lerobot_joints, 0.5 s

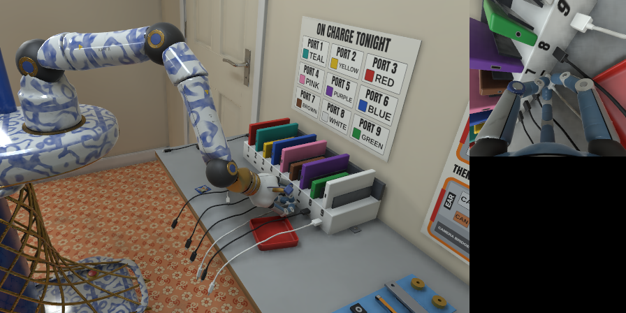R joints 35 73 -25 82 -61 -57 -137, 588 -402 812, 82 0 -57, -57 1 -82, 7, tips 0 -5 145, 14 7 146, -13 6 146. Torso joints 578. Base. Camera 78 -1019 1367, 42 77 -47, 89 -46 4
{"j1.pos": 34.7, "j2.pos": 72.9, "j3.pos": -24.7, "j4.pos": 81.9, "j5.pos": -61.1, "j6.pos": -57.1, "j7.pos": -137.2, "grip.pos": 5, "thumb_x.pos": 0.0, "thumb_y.pos": -5.1, "thumb_z.pos": 145.0, "index_x.pos": 13.6, "index_y.pos": 6.7, "index_z.pos": 146.0, "middle_x.pos": -12.7, "middle_y.pos": 5.9, "middle_z.pos": 146.1, "t1.pos": 577.7, "forward.pos": 0.0, "left.pos": 0.0, "turn_left.pos": 0.0}

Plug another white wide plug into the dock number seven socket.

{"j1.pos": 35.1, "j2.pos": 73.5, "j3.pos": -24.3, "j4.pos": 81.2, "j5.pos": -60.6, "j6.pos": -57.7, "j7.pos": -137.1, "grip.pos": 0, "thumb_x.pos": 0.0, "thumb_y.pos": -0.5, "thumb_z.pos": 142.3, "index_x.pos": -5.4, "index_y.pos": 3.8, "index_z.pos": 137.0, "middle_x.pos": 5.2, "middle_y.pos": 1.0, "middle_z.pos": 136.2, "t1.pos": 577.6, "forward.pos": 0.0, "left.pos": 0.0, "turn_left.pos": 0.0}
